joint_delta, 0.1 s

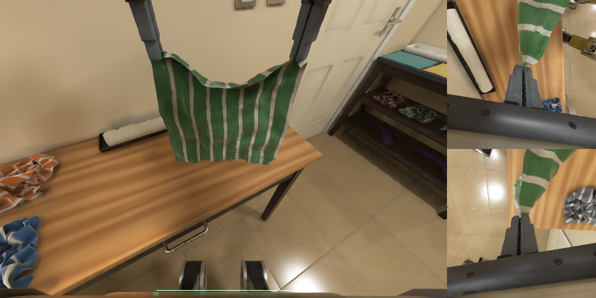R joints 130 31 -102 90 -56 100 -75, 420 -131 1154, -1 -1 -100, 73 68 -1, 2. L joints 123 30 -92 89 -60 105 -27, 415 116 1158, -1 0 -100, -100 -1 1, 2. Torso joints 384. Base. Head 0 50. Camera 117 0 1253, 65 0 -76, 0 -100 0

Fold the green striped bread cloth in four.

R513484503477513513523498 L533497469476523501468498 B500500500 E500499
